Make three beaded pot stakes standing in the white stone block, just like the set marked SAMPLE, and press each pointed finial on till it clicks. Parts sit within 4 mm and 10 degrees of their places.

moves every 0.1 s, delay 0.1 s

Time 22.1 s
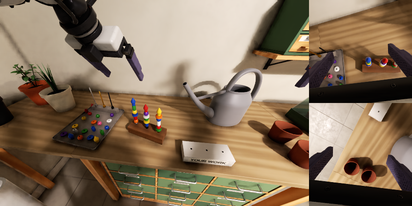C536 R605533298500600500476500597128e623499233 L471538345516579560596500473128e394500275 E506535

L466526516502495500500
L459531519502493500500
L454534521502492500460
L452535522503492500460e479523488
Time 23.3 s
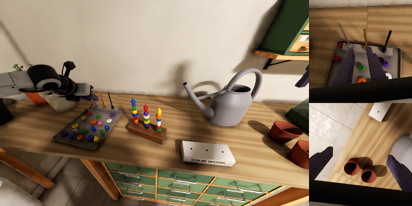C536 R605533298500600500476500597128e623499233 L413581372495572569600500507028e373527264 E506535

L478537515501495500500
L490528511501497500500
L496519506501498500500
L499509502
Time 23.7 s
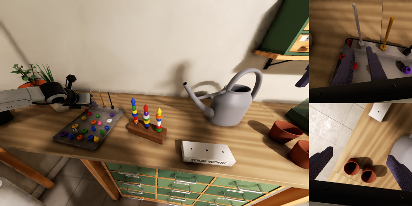C536 R605533298500600500476500597128e623499233 L405595377491571570599500513028e373532267 E506535

hold
hold
hold
L501500508
L501502516
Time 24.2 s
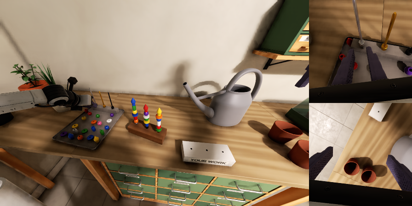C536 R605533298500600500476500597128e623499233 L405597378490571570599500513028e374532267 E506535

L500504522
L500505523e513497518
L500506517e511496514
L500508509e506500508
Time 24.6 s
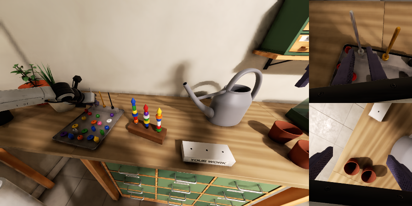C536 R605533298500600500476500597128e623499233 L405599386491571570599500513028e378531274 E506535

L500505504
L500502501
hold
L500500499500500500472
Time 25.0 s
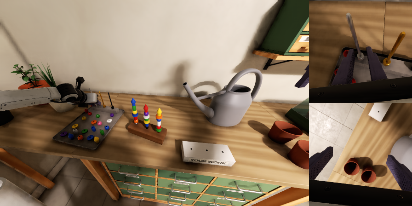C536 R605533298500600500476500597128e623499233 L405601389491571570599500513028e380532277 E506535

hold
hold
hold
hold
hold
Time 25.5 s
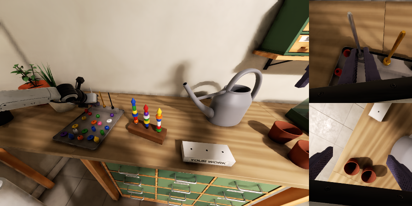C536 R605533298500600500476500597128e623499233 L405601389491571570599500513014e380532276 E506535

L500498500
L500492501
L500486501
L500482500
L500479499
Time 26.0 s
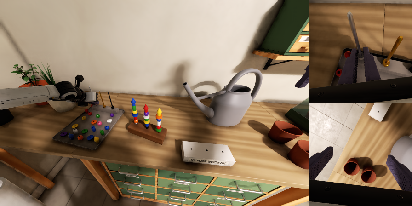C536 R605533298500600500476500597128e623499233 L405598389490571570599500513014e380531276 E506535

L500474498
L500472496
L501476495
L501482496
